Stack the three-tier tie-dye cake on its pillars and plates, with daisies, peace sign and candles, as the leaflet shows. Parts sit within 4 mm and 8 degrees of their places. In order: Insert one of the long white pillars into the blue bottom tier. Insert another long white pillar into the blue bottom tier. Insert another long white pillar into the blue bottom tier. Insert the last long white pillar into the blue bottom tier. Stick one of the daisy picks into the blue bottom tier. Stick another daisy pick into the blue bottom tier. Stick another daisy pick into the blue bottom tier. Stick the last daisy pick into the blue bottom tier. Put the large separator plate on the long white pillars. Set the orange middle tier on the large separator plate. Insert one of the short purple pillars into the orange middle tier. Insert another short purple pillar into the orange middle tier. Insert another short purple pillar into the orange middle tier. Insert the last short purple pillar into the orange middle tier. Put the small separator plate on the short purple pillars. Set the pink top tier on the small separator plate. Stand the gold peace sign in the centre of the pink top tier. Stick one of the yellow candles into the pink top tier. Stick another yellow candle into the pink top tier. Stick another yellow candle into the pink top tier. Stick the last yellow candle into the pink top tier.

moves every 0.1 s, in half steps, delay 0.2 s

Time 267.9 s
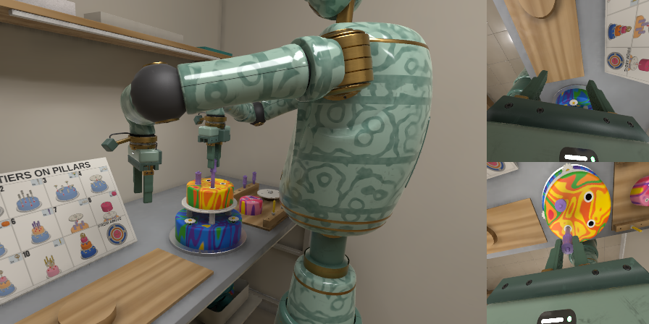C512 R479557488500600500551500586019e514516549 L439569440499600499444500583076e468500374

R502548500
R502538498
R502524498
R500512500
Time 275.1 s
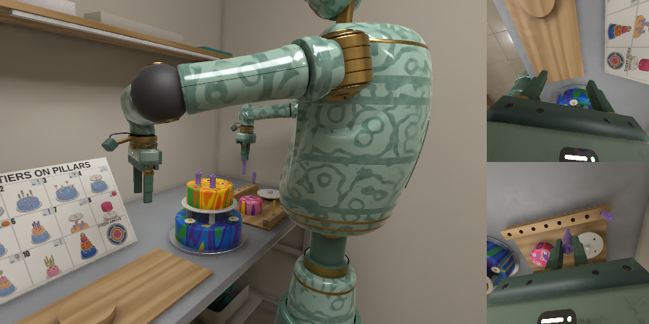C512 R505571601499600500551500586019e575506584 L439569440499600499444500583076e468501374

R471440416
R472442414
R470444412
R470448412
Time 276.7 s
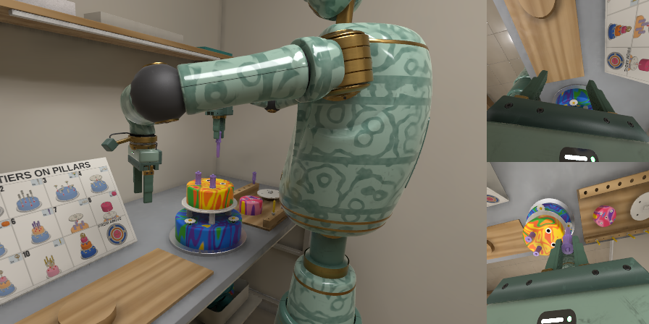C512 R479539524501600500551499586019e529504571 L439569440499600499444500583076e468501374

R487550456
R495538476
R500520492
hold
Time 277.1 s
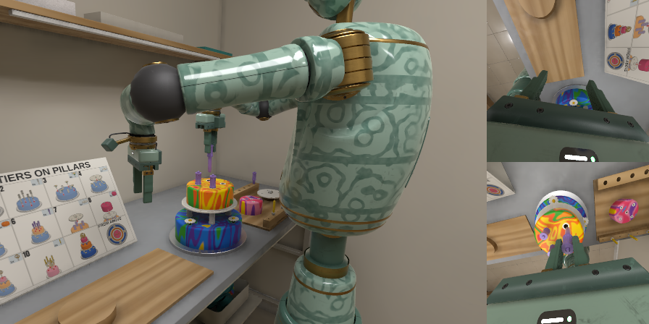C512 R474550509501600501551499586019e521512560 L439569440499600499444500583076e468500374

hold
hold
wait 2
R502500502
hold
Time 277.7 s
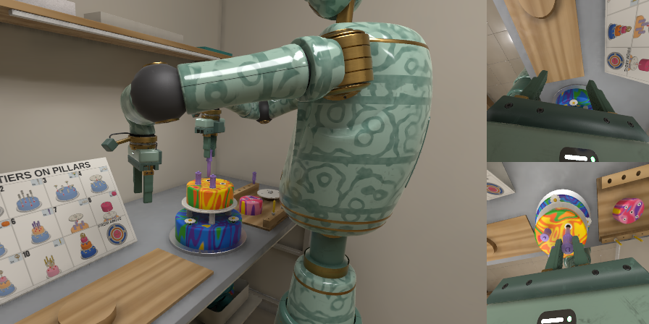C512 R473552508500600500551500586019e521514559 L439569440499600499444500583076e468500374

hold
hold
R502508500
R504518501
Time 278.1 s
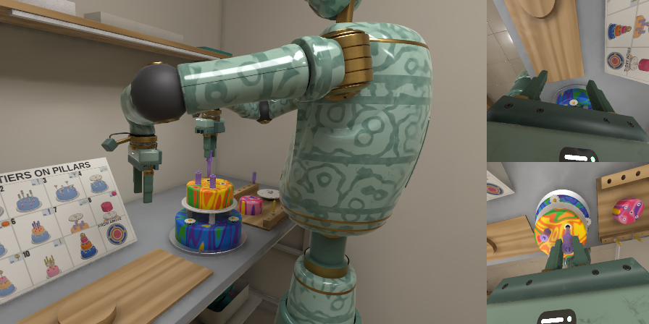C512 R473552509500600500551500586019e522514559 L439569440499600499444500583076e468500374

R502522500
R502520498
R500526498
R500538500e514536491
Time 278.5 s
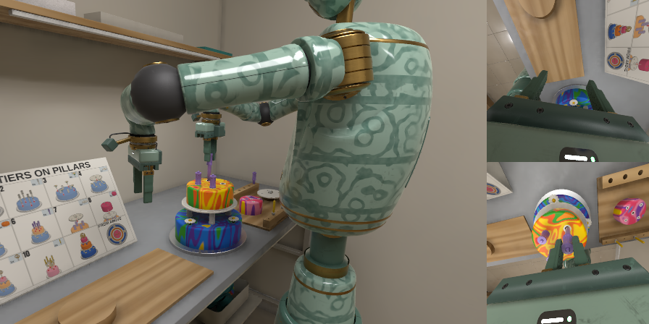C512 R474556509500600500551500586019e523516559 L439569440499600499444500583076e468500374

R502546500500500502500
R502546500
R500536500
R500524498
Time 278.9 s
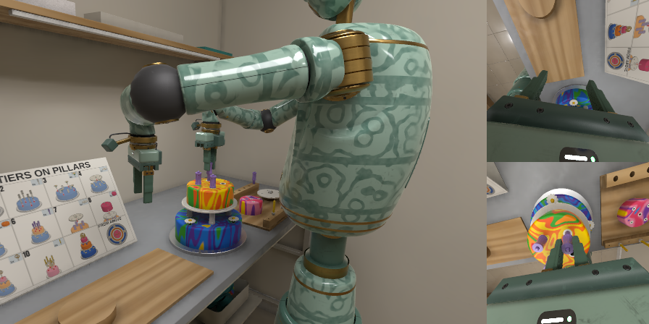C512 R474565509500600500550500586019e525523557 L439569440499600499444500583076e468501374

R500512498
R502504500
hold
hold
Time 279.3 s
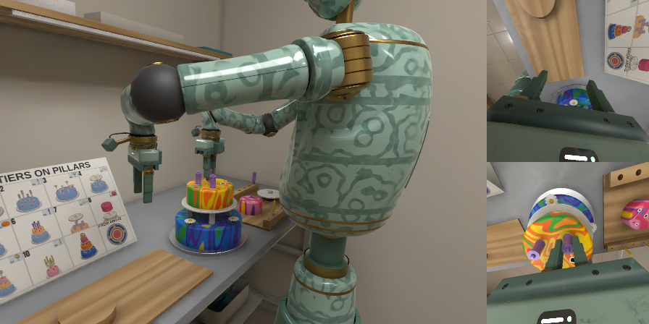C512 R474570509500600500550500586019e527527555 L439569440499600499444500583076e468501374

R500500500500500500517
hold
hold
hold
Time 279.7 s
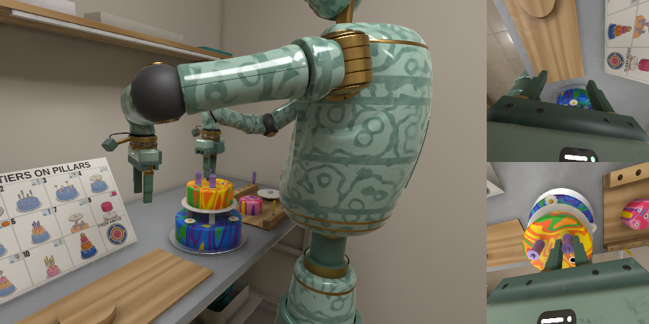C512 R474570509500600500551500586034e527527556 L439569440499600499444500583076e468501374

R502496500
R502486500
R500474500
R500464500
